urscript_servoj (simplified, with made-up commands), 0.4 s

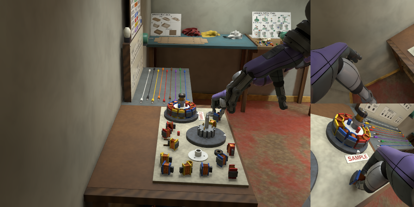R joints -9 63 -6 106 19 -64 82, 339 -484 51, 0 1 -100, 63 -78 -1, 6, tips 15 32 124, 16 62 125, 7 44 68, -10 40 60. L joints 88 65 -50 124 71 -96 51, 420 242 414, 0 0 -100, -100 0 0, 96, tips 15 12 123, 21 -106 124, 4 -106 125, -13 -107 122. Torso joints 531. Base. Camera 645 870 684, 0 -92 -39, -100 0 1
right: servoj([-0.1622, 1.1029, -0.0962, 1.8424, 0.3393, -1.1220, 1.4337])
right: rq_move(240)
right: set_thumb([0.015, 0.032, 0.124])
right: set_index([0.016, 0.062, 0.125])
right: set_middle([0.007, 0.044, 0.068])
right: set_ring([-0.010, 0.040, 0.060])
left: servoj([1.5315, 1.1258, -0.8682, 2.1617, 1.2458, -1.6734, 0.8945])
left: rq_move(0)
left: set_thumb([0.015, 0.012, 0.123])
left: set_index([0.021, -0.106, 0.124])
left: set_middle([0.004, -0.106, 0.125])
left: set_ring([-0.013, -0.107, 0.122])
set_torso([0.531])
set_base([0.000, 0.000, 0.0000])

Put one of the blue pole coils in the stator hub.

right: servoj([-0.2672, 1.2544, -0.0105, 2.0007, 0.4450, -1.0802, 1.3768])
right: rq_move(255)
right: set_thumb([0.017, 0.048, 0.120])
right: set_index([0.018, 0.047, 0.120])
right: set_middle([0.007, 0.044, 0.064])
right: set_ring([-0.010, 0.042, 0.057])
left: servoj([1.5334, 1.1263, -0.8669, 2.1621, 1.2469, -1.6742, 0.8943])
